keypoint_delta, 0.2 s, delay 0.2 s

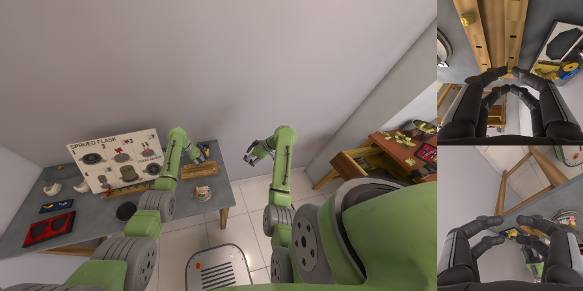R 159 636 449, -39 89 24, -46 4 -89, 19, tips 19 -17 130, 18 17 131, -18 17 131, -18 -17 131. L -90 713 483, 40 91 10, -24 0 97, 3, tips 18 9 146, 18 -11 146, -18 -6 145, -18 6 145. Base. Camera 779, 0 77 64, 100 0 0

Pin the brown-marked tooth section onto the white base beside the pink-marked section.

R500500500498500496502500504t500500500i500500500m500500500r500500500 L511472450488499519495499531t500492497i500511495m500509496r500491496 B500500500
